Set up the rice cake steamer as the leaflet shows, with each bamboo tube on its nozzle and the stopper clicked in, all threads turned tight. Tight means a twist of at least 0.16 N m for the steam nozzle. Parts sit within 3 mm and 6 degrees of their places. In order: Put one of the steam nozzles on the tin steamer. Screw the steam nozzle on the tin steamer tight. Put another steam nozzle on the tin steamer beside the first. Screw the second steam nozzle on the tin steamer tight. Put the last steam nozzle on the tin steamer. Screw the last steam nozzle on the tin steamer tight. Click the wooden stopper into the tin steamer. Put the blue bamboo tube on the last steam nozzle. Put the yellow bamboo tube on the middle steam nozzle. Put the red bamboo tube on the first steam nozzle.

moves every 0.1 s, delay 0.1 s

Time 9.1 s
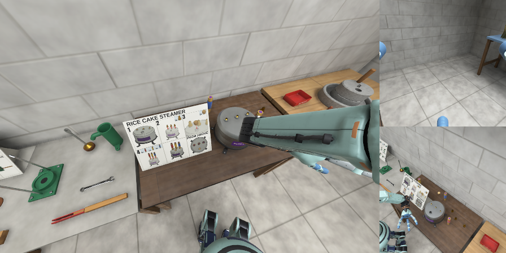C554 R605577283596507472471543414142t500418647i571541647m429541647e552507243

hold
B502499504
B506495513
B513490526
B520485538
B526482549
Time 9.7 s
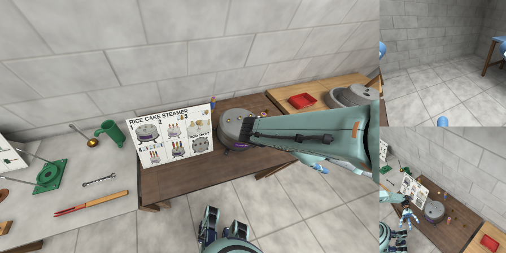C554 R605577283596507472471543414142t500418647i571541647m429541647e551507242

B531479560
B535476567
B537475571
B539474575
B540473577
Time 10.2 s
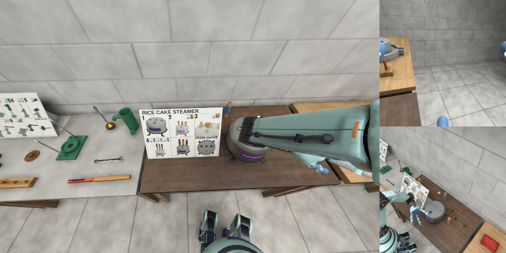C554 R605577283596507472471543414142t500418647i571541647m429541647e552507243

B539474576
B537475572
B534477565
B530480557
B524483547
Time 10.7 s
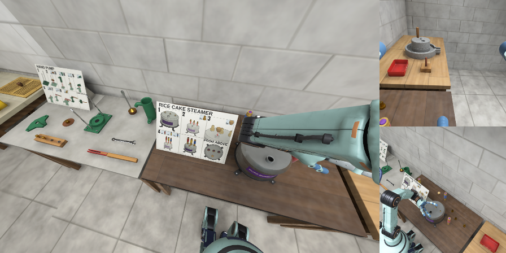C554 R605577283596508472471543414142t500418647i571541647m429541647e551507243

B518487536
B512491523
B506496511
hold
hold
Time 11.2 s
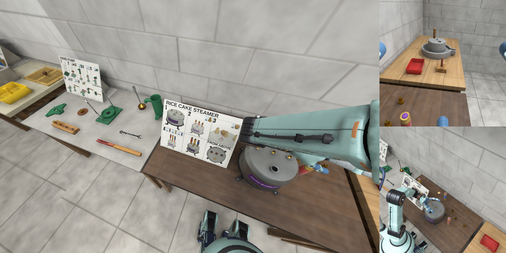C554 R605577283596508472471543414142t500418647i571541647m429541647e551507243

hold
hold
hold
hold
hold
R502503498502503502500t500509500i492495500m508495500
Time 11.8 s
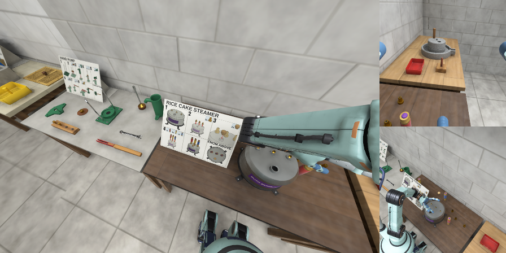C554 R605577283596507472471543414142t500418647i571541647m429541647e552507243

R504506497505507505500t500512500i490494500m510494500
R506511496509512510500t500511500i490495500m510495500
R508516495513517514500t500508499i491495499m509495499
R508520498518520516500t500506500i491495500m509495500
R506522503521522517500t500505500i491494500m509494500
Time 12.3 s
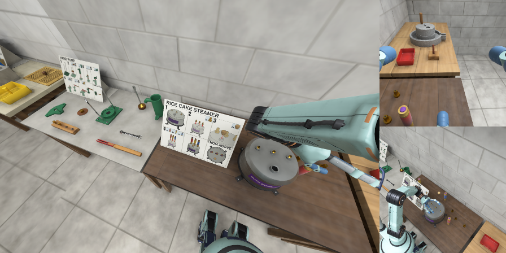C554 R607582281587524458451548427121t500431647i559534647m441534647e553507243

R505522509523522517500t500506500i490494500m510494500
R504520516524522516500t500507500i490494500m510494500
R505518523525521514500t500508500i490495500m510495500
R507516529525520513500t500508500i490494500m510494500
R510515536526520512500t500508500i490494500m510494500
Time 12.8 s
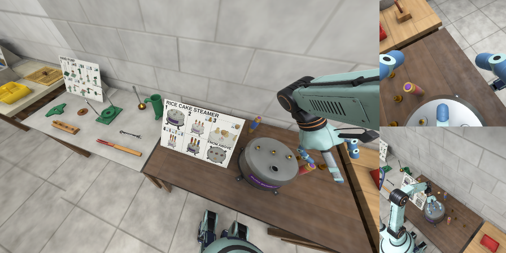C554 R609594287554567448416549476092t500441647i545526647m455526647e557509246

R514514542528521511500t500508500i490494500m510494500
R519513547528521510500t500508500i489494500m511494500
R524513550527520509500t500511500i489494500m511494500
R529516551525519507500t500512500i490495500m510495500
R532519549523518506500t500512500i495497500m505497500
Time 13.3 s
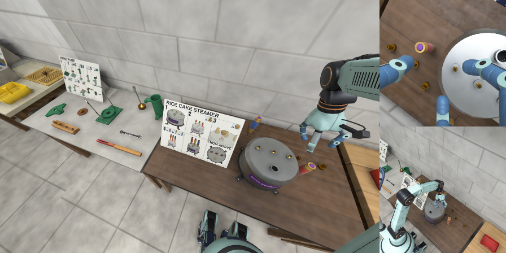C554 R617603311522594474410530532060t500454647i530517647m470517647e566514254

R534526545519517505500t500512500i497498500m503498500
R534533539516516505500t500503499i495497498m505497498
R530542532512514504500t500512496i483490493m517490493
R526550526508512504500t500504499i496498498m504497498
R519557519504509504500t500513496i487493494m513493494
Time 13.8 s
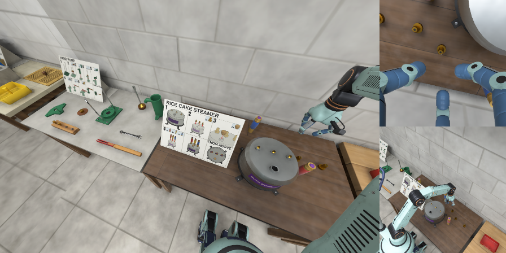C554 R633616333509600500422507563040t500468646i522513646m478513646e581527267

R514560512501507504500t500500502i509505503m491505503
R507558506499505503500
R502552501498503503500
R499538499498502502500t500498501i505503502m495503502
R499524499498501501500
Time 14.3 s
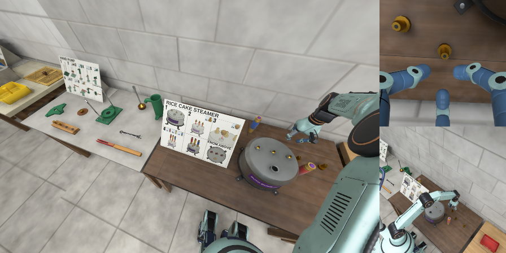C554 R641646340502600502432500574032t500474646i520512645m480512645e592546278

R498511499
hold
hold
R500500500
R500502501
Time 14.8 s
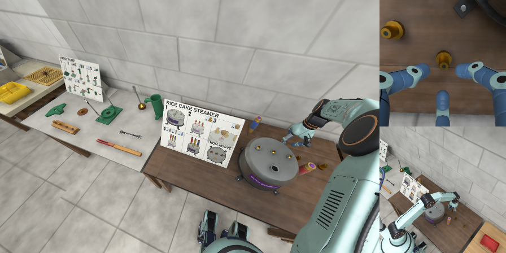C554 R640655340500600500433500575037t500473646i523513646m477513646e594549280

R500510502
R501519504
R501524504
R501524503
R500519501
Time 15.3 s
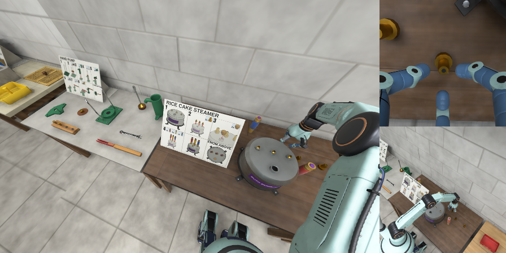C554 R641660341500600500433500574037t500473646i523513646m477513646e595554282

R500515500
R500512500
R500512500t500505500i496498500m504498500
R500510500
R500507500t500505500i496498500m504498500
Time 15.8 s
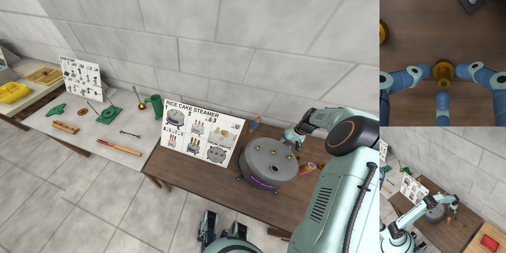C554 R641670341500600500433500574036t500474646i523513646m477513647e596559284

Rt500505500i496497500m504497500
Rt500505500i496497500m504498500
Rt500505500i496497500m504497500
Rt500505500i496498500m504498500
Rt500505500i496498500m504498500
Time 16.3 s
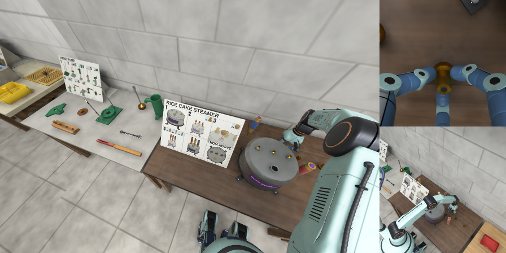C554 R641672341500600500433500574021t500482646i517509647m483510647e596560284

Rt500505500i495498500m504498500
Rt500499500i500500499m502499500
Rt500505497i492496496m507496496
Rt500511494i485491491m514492491
Rt500514493i483490490m516491490
R500499500t500511495i487492493m512493493
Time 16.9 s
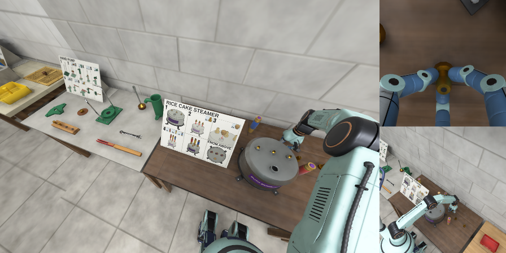C554 R641672341500600500433500574014t500486646i514508646m487508646e596560284

R500492500t500510495
R501482501501499499500
R503467502505493496500
R503453502509485492500t500511495i486492492m513492493
R499443501514474486500t500512494i484491491m515491492
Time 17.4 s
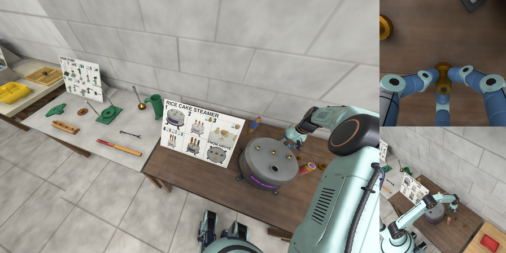C554 R641664342503600503430500572013t500486646i514508646m487507646e595554282

R491440499516465481500t500514493i483490490m517490490
R478442494509461482500t500514492i482489489m518490489
R466447489501460485500
R457455486496459488500
R450463483493459490500
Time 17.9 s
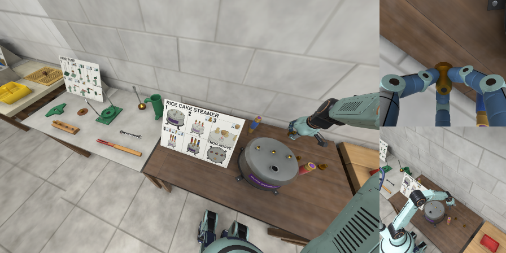C554 R634633341520593529403515518013t500487646i513508646m487508646e579525265

R445470480491459492500
R442476478489459494500
R442482479483458498500
R442486479478459502500
R446490481478466505500
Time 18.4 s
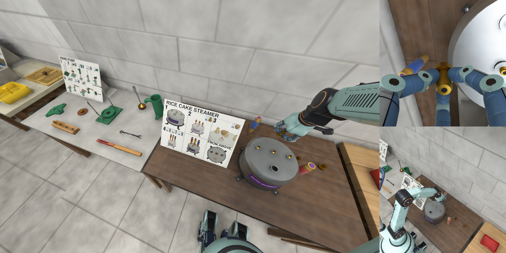C554 R604618330512596524422524442013t500487646i513508646m487508646e563511249

R450493481481474506500
R463496486488485504500
R477498491494494502500
R490499496
R497500499
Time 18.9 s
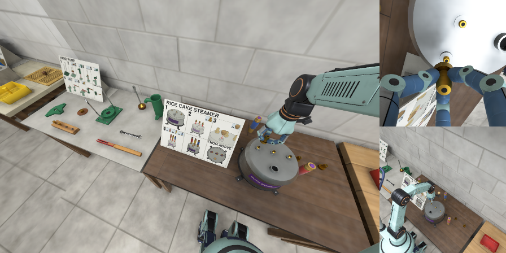C554 R581614321501600501451501413013t500487646i513508646m487508646e559510247

R500500500500500501500
R500500500
hold
R500501500
R501508500
